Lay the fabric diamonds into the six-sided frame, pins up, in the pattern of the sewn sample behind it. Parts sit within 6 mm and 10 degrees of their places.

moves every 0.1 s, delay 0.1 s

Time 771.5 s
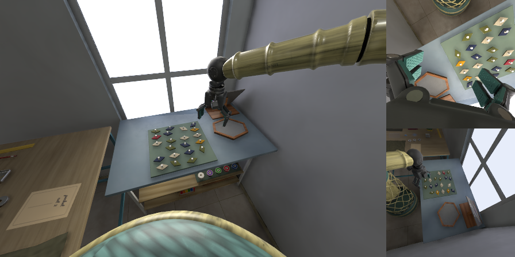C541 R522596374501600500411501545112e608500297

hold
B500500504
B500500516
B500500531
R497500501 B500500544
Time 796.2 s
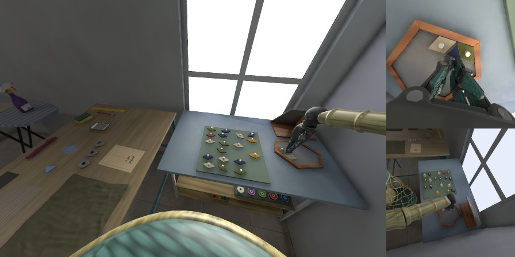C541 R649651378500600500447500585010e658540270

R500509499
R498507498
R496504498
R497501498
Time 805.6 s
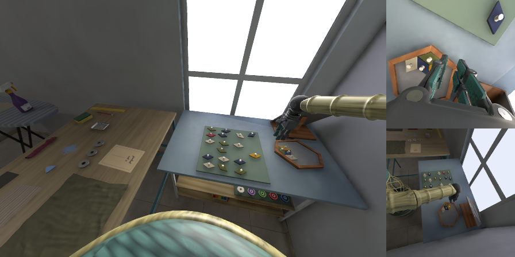C541 R633643395500600500506500600023e645533286

R461500528e475504528
R461502529501501500500e474505528
R461504528501501500500
R468508522500501500500
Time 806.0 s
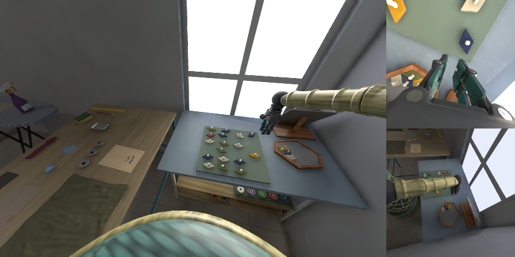C541 R615644408500600500508500600023e634535299

R478511515500501500500
R489511508
R496509503
R499504501
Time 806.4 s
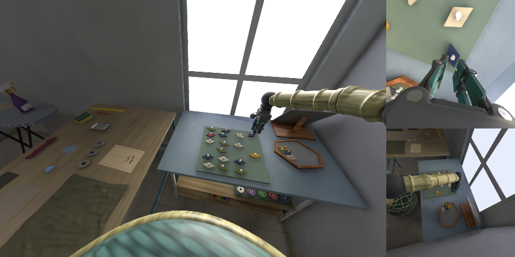C541 R607649414500600499509501600023e627540307

R499501500
hold
hold
R501500499
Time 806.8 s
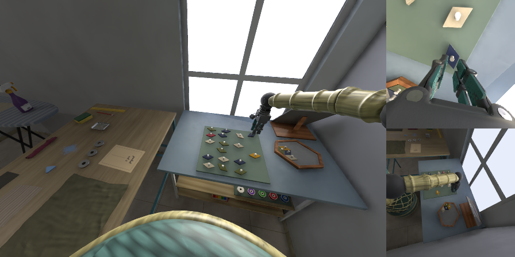C541 R607650414500600500509500600023e627540307

hold
R501499499
R501499499
hold
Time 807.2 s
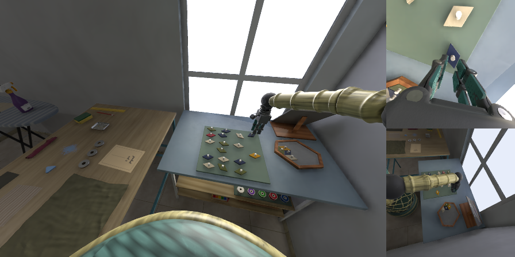C541 R607650414500600500509500600023e627540307

hold
hold
R498505500
R498511501
R499513501
